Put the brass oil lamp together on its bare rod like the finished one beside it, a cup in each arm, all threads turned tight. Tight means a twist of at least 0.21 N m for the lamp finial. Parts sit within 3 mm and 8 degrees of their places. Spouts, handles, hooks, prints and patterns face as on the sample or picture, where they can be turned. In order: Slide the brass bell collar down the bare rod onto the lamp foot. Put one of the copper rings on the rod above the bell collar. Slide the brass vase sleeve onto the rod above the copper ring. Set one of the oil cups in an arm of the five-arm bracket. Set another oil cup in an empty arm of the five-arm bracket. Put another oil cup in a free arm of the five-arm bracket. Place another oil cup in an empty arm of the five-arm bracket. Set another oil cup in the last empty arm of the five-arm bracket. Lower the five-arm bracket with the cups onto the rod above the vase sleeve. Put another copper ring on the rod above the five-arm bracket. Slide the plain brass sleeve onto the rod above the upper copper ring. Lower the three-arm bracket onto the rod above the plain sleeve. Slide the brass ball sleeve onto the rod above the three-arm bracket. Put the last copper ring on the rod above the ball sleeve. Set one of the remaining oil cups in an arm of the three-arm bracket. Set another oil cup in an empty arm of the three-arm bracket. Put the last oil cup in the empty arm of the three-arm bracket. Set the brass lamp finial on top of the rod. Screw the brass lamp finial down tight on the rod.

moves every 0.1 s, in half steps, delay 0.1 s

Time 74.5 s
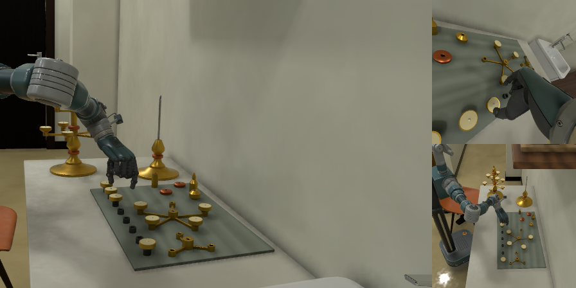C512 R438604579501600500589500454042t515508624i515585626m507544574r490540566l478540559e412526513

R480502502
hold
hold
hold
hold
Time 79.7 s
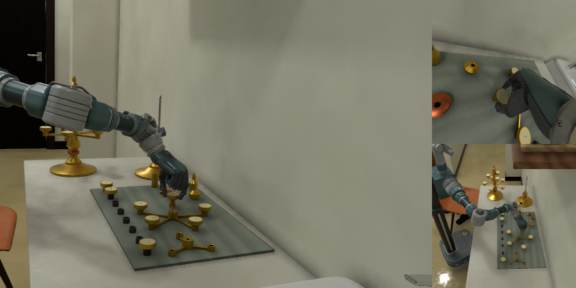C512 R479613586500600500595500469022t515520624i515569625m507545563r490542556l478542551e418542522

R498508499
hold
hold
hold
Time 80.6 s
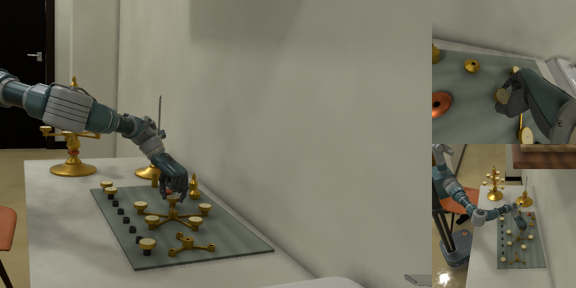C512 R479614586500600500595500469025t515518624i515571626m507545563r490542556l478542551e418542522

R497470497503500499500t500497500i500502500
R496458483512504496500t500493500i500509500m500499504r500500503l500500502
R497450466523508492500t500495500m500498507r500499503l500499503
R496456448528508490500m500498508r500498507l501497504
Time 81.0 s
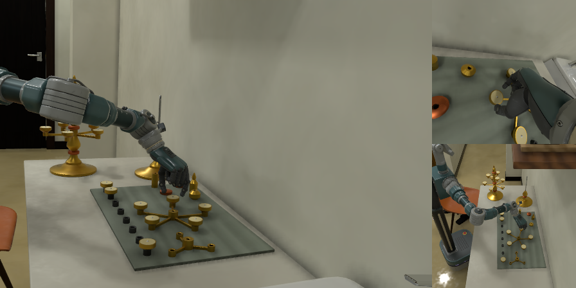C512 R479606583503600508594500467034t515513624i515578626m507544567r490542558l478541553e415533517

R495470435531510489500m500500506l501498505
R495488429533512488500i500501500l500500503
R495502429534512486500m499501502r499500503l500500503e456440464
R495512429532510485500r500500502
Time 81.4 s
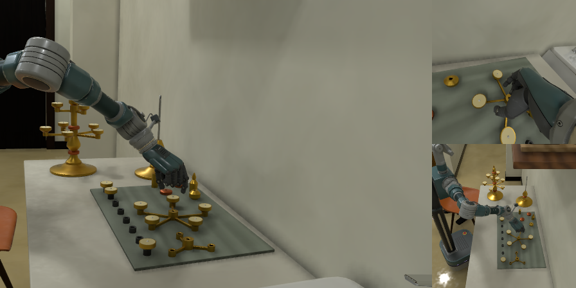C512 R479603569515594531591499459035t515512624i515581626m506544573r490540564l478540557e405514508

R495518433529510488500m500500501r500500502
R494518448520506493500l500500501
R497514466510504496500
R498508484505502498500
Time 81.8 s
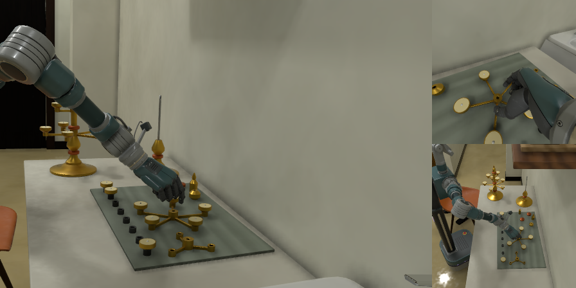C512 R478606557522587544589500454036t515512624i515581626m506544574r490540566l478539559e400512503

hold
hold
R497498501
hold
Re497512492
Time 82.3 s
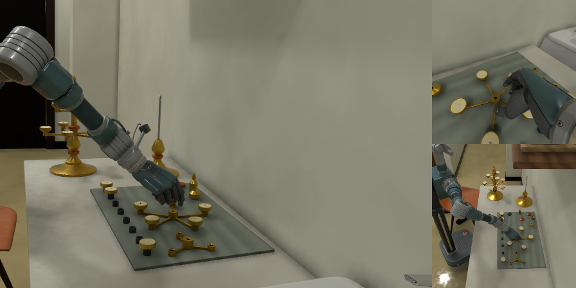C512 R478607557523586545589501454036t515512624i515581626m506544574r490540566l478539559e400512503

Re495526487
Re492530484
R498498499e490528483
Re491528485
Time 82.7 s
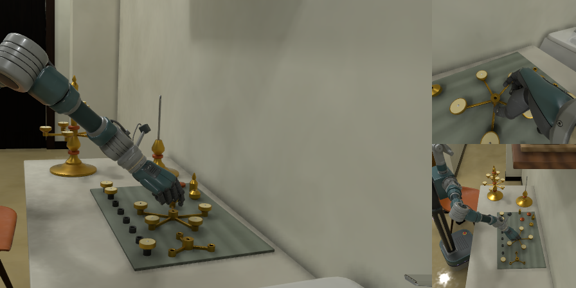C512 R478607557523586545589501454036t515512624i515581626m506544574r490540566l478539559e398516500

Re491530485
Re489530485
Re490532487
Re490534487
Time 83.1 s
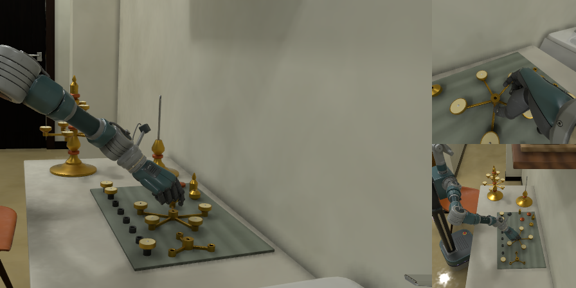C512 R478607557523586545589501454036t515512624i515581626m506544574r490540566l478539559e395523495

Re488534486
R500498500e489534489
Re489536489
Re489536489
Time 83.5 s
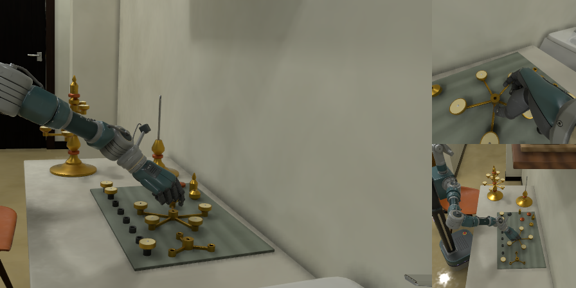C512 R478607557522586545589501454036t515512624i515581626m506544574r490540566l478539559e392531492

R497498501
R498498499498500499500
hold
Re485548494
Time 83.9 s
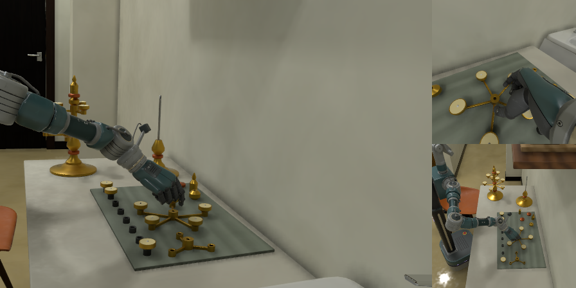C512 R478606557523587544589500454036t515512624i515581626m506544574r490540566l478539559e391533492

hold
hold
hold
hold
R500508506t500505500i500495500
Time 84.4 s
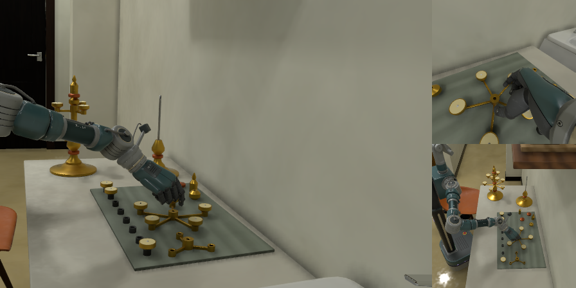C512 R478606557523587545589500454036t515512624i515581626m506544574r490540566l478539559e389540491

R502520512
R506532518501502498500t500505500i500495500
R507540520t500504500i500494500
R504536517t500504500i500494500
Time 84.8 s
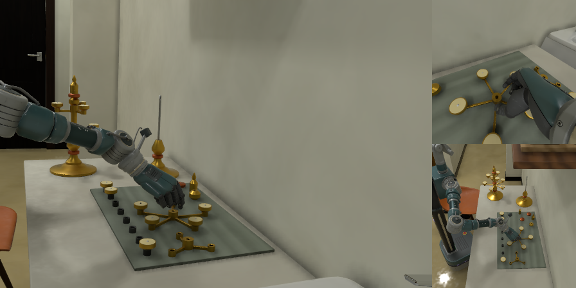C512 R480612559523586545589500454028t515517624i515575626m506544574r490540566l478539559e393541494

R501526509t500504500i500494500
R498512504t500504500i500494500
Rt500504500i500494500
Rt500504500i500494500
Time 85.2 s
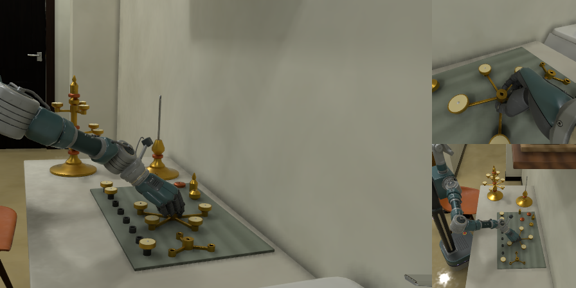C512 R480617561524586545589500454020t515522624i515568626m507544574r490540566l478539559e395541495

Rt500504500i500499499
Rt500504500
Rt500505500
Rt500505500
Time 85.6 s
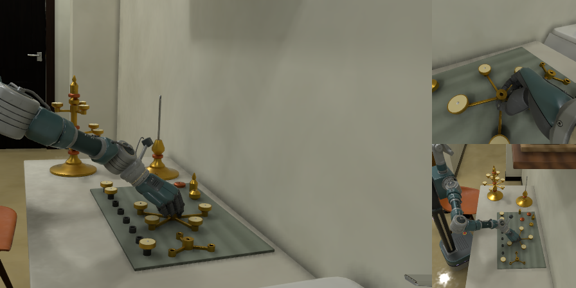C512 R480617561524586545589500454014t515527625i515568625m507544574r490540566l478539559e395541495

Rt499500500i500500501
Rt500508498i501490498m500500499r500500499l501500499
Rt502518494i503481494m500500497r500500497l501500497
Rt503525491i504475490
R497486501i504476491m500500497r500500497l501500497
R496468505t502525491i504476491m500500497r500500497l501500498
R494444519m500500497l500500498
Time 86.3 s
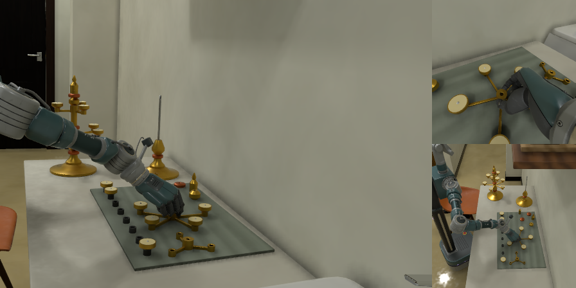C512 R480616561523587544588500453011t515529624i515566625m507544571r490540562l479539556e394541495

R490424535500496500500t504525491m500500497r500500497l500500498
R485416552500492500500
R484418565500490500500t507525491m500500497r500501497l500501498e513498510
R484422576500486500500e523500518
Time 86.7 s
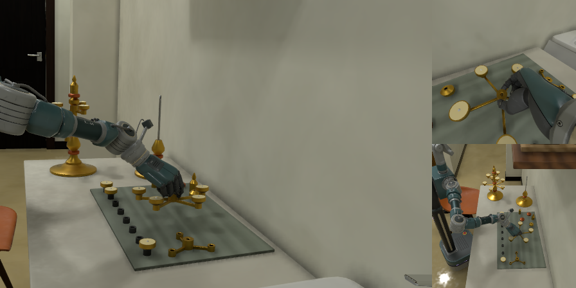C512 R478601570522587545590500457011t513529624i516566625m507544567r491540559l479539553e395539495

R482424579500484500500m500500497e528496522
R479428580501484498500r499501499l500501499e531494528
R479430582501484498500e534494532
R481432583500484500500m500501499l500501499e538494538
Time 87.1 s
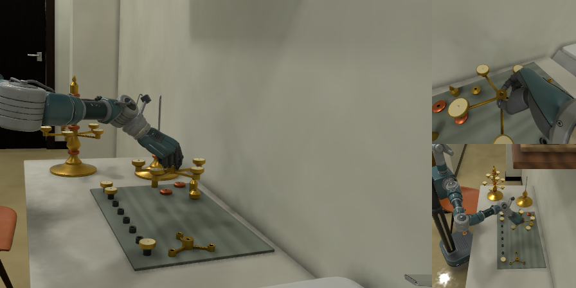C512 R475586587516587547595500467011t514529624i516566625m507544564r490541557l479541552e402538501

R481434583500484500500m500501499r500501499l500501499
R478434584500484500500
R477436586500484500500
R477436586503484499500
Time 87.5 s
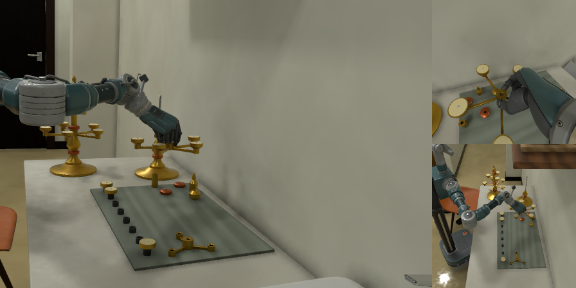C512 R471572606510587548598500479011t514529624i516566625m507545563r490542556l478542551e412535512

R477438586503486499500
R477440586500486500500
R476442588500484500500
R476442590500484500500t506525491r500501499
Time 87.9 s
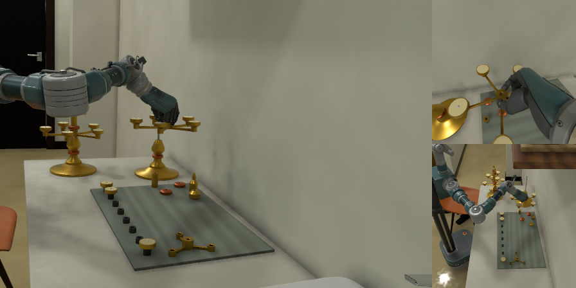C512 R466560625505587549600500490011t514529624i516566625m507545563r490542556l478542551e420531526

R474444589500484500500e526466572
R473446591501484498500
R473450591503484499500
R470454592502486501500
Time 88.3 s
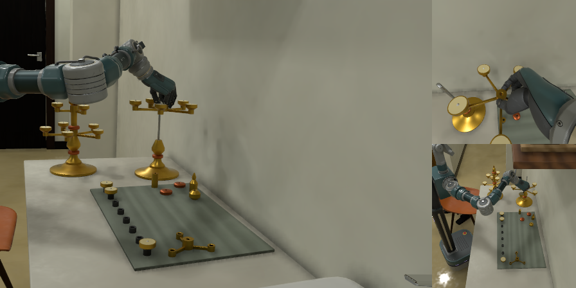C512 R461549645499587550600500502011t516529624i516566625m507545563r490543556l478542551e425524542

R470456592500486500500
R469462585501490498500
R471470575501494498500
R478480554e499484549
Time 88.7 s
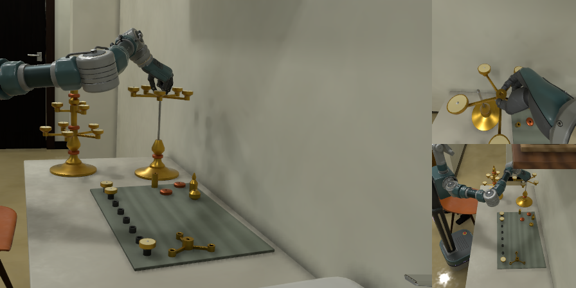C512 R456541665494587549599500511011t516529624i516566625m507545563r490543556l478542551e427519559

R485486535e498488532
R492490514e498494514
Re500498506
hold
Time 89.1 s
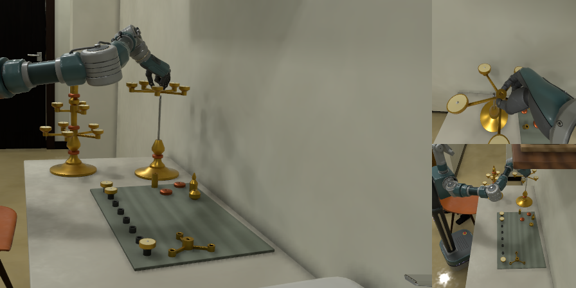C512 R453540672494587549599500512011t516529624i516566625m507545563r490543556l478542551e427517563

hold
hold
hold
hold
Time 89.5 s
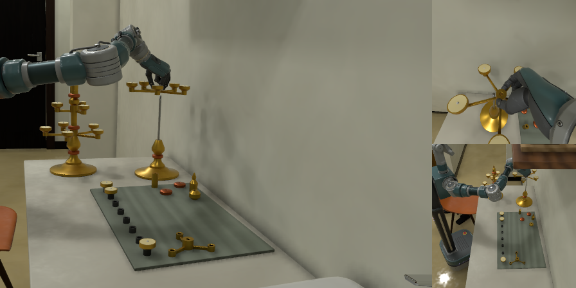C512 R454540672494587549599500512011t516529624i516566625m507545563r490543556l478542551e427517563

R494494498
hold
hold
hold
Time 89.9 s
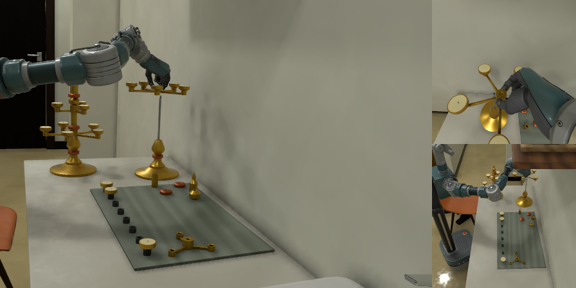C512 R453539672494587549599500512011t516529624i516566625m507545563r490543556l478542551e427517563

R498498506
R500500515502500501500
R502502527
R504502532503500499500
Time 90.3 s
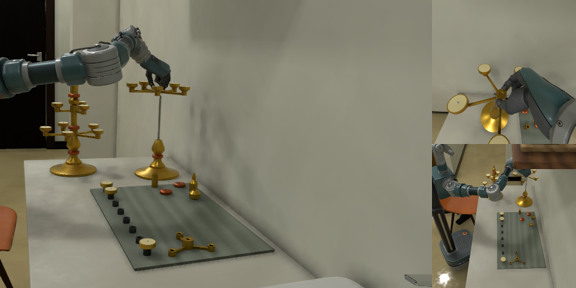C512 R454540673494587550599500512011t516529624i516566625m507545563r490543556l478542551e427517565

R502508522503500499500
R499512508
R499510497
R497506497
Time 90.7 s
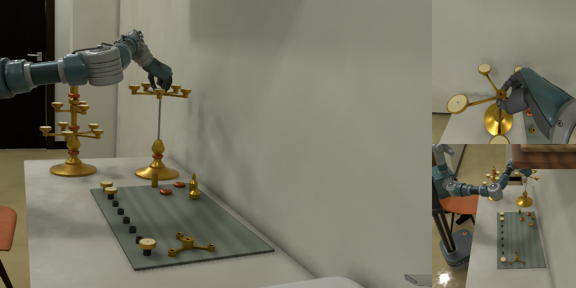C512 R455543679494586551599500512011t516529624i516566625m507545563r490543556l478542551e427518569

R496504498
hold
hold
hold
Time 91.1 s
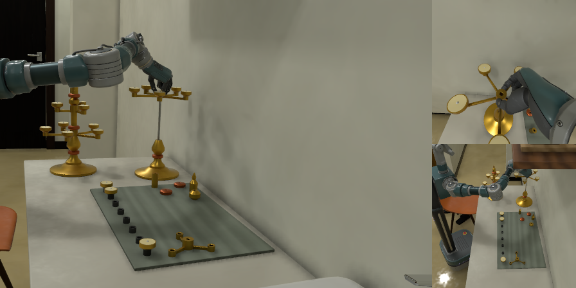C512 R455544678494586551599500512011t516529624i516566625m507545563r490543556l478542551e427519569

R496500498t501525491
R496512498
R496528498
R496544498
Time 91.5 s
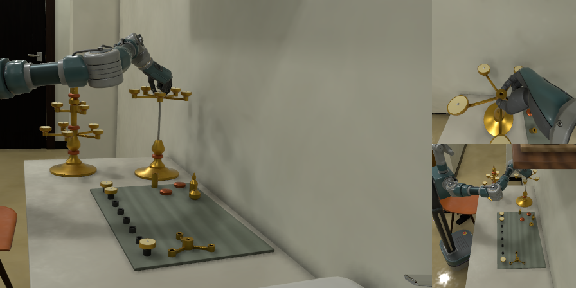C512 R455547678494586551599500512011t514529624i516566625m507545563r490543556l478542551e427520568

R498560499
R498572499
R496578498
R497580497
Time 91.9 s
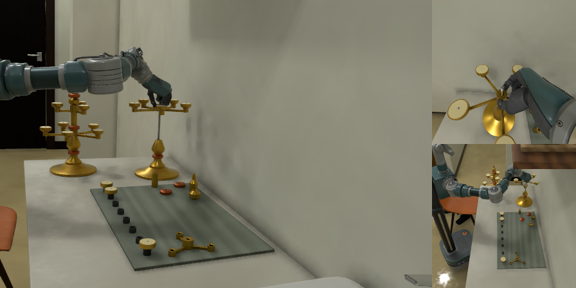C512 R455561679494586551599500512011t513529624i516566625m507545563r490543556l478542551e428527567

R499578497
R498572499
R498560499
R496540498
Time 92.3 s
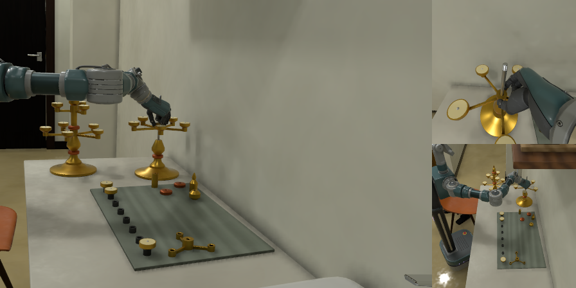C512 R455578678494586551599500512011t513529624i516566625m507545563r490543556l478542551e428533567

R496524498
R496516498
R498508499
hold
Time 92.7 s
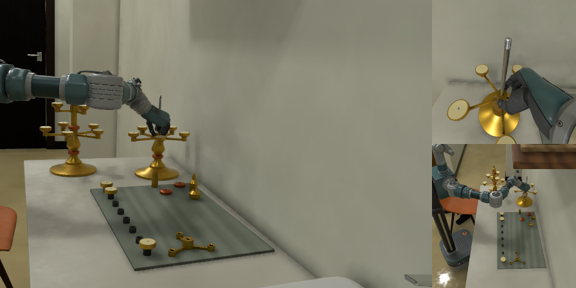C512 R455585678494586551599500512011t513530624i516566625m507545563r490543556l478542551e428535568

hold
R496500498
hold
R498500499
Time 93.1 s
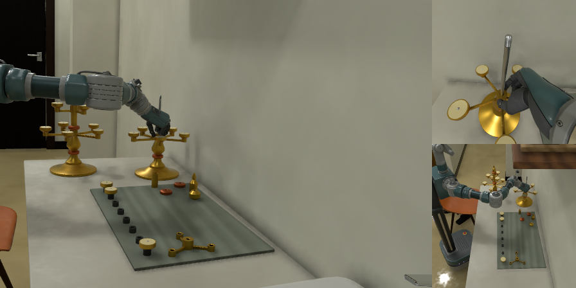C512 R455585678494586551599500512011t514530624i516566625m507545563r490543556l478542551e428536568

R498500499
hold
hold
R498502499t501513497i501487497
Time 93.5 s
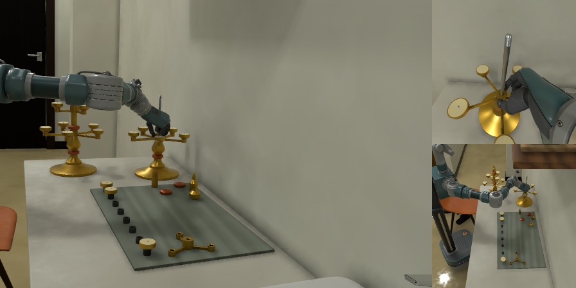C512 R455585678494586551599500512011t514529624i516566625m507545563r490543556l478542551e428536568

R498500499t499500500i500499500
R498498499500500500500t500499500i500501500
R496496498t500499500i500501500
R496486498t500498500i500502500
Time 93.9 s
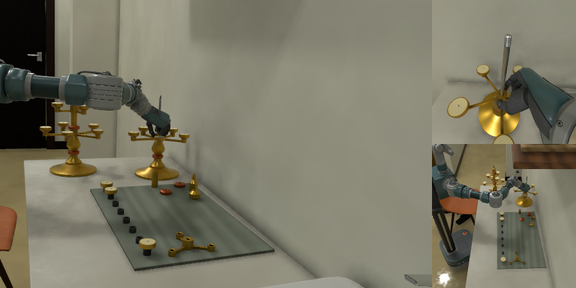C512 R455585678494586551599500512014t514527624i516568626m507545563r490543556l478542551e428536568

R498474495t500498500i500502500
R500460480t500490500i500509500m500499504r500499504l500499503
R504452460t501486500i500514500m500499506
R509458437t501483500i499516500m500500506r500498507l501498506
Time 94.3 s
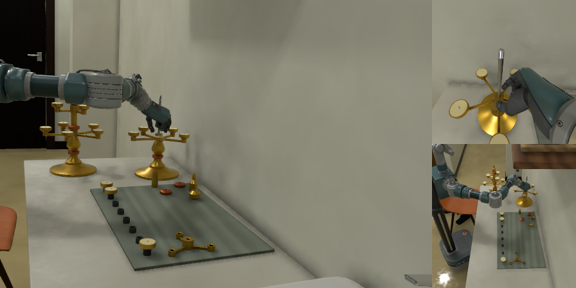C512 R456577674494586551599500512027t514519625i516577626m507544566r490542559l478541553e428533563

R513472417i499510500m500500506r500499504l500499503e495490418
R513492406m500500505l500500503e491496407
R514512404498498499500r500500502l500500502e486506410
R514530408m499500502e482510414
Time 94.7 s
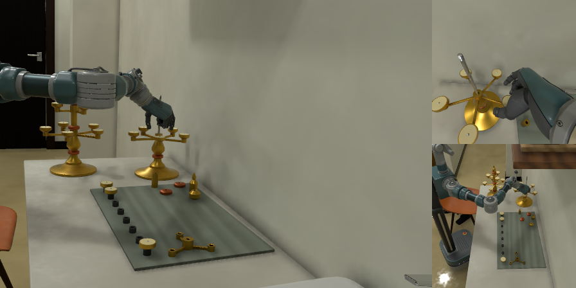C512 R459575654494586551599500512043t515507624i515587626m507544573r490541563l478540557e426533544

R516542411r500500502e477510419
R516550416r500500502l501500501
R516556420
R517560423
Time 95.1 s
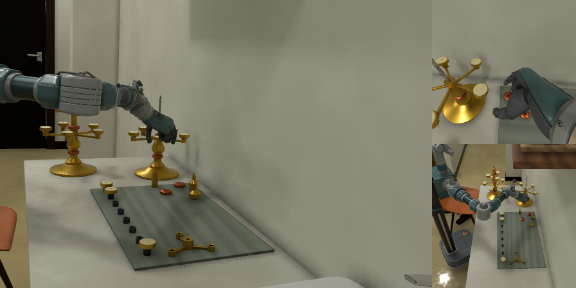C512 R463586636494586550599500513044t515507624i515587626m506544574r490541565l479540559e421535528

R520564426l500499501
R521564429498498499500
R520566430
R520560437
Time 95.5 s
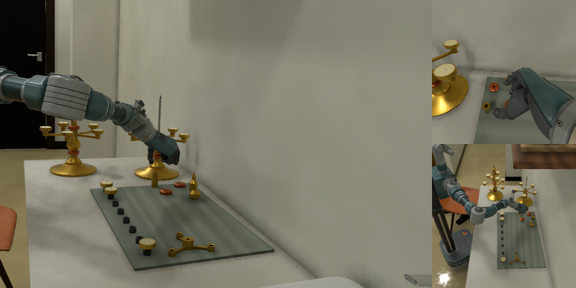C512 R467600620493587550599500514044t515507624i515587626m506544574r490541566l479539560e416535519

R518552447
R512538462
R506524474
R502510490
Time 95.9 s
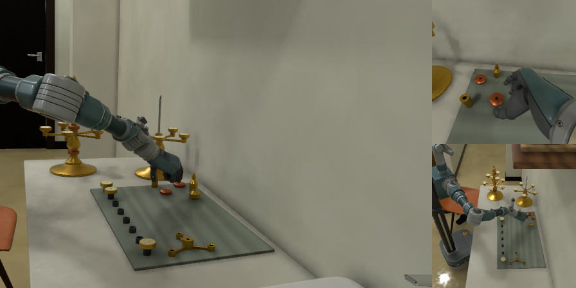C512 R471609611493586550599500513044t515507624i515587626m506544574r490541566l479539560e414535516

R499502497
hold
hold
R495506507t500504500i500496500
R495518513
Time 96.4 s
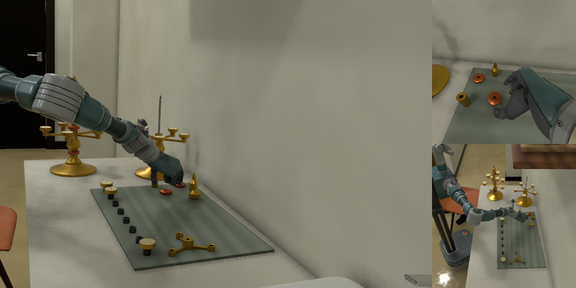C512 R471610611493587550599500513043t515507624i515587626m506544574r490541566l479539560e415535516

R494530519t500504500
R493538521t500504500i500496500
R494534515t500504500i500496500
R495524507i500496500
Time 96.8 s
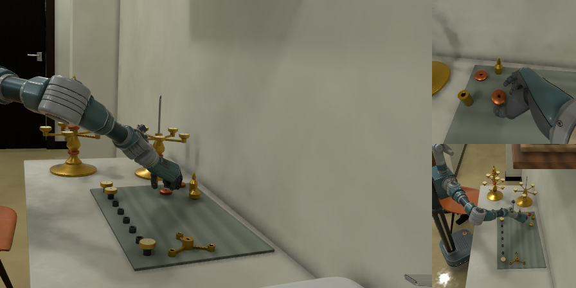C512 R470617615493587550599500514036t515512624i515581626m506544574r490541566l479539560e418537521

R496512500t500503500i500495500
R496504500t500504500i500495500
R497504501t499504500i500495500
Rt499504500i500494500
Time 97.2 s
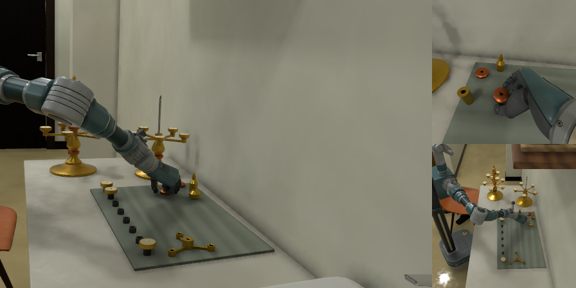C512 R470619615493586550599500513031t516515624i515577626m506544574r490541566l479539560e418538522

Rt499505500i500494500
Rt499505500i500493500
Rt499505500i500493500
Rt499505500i500492499
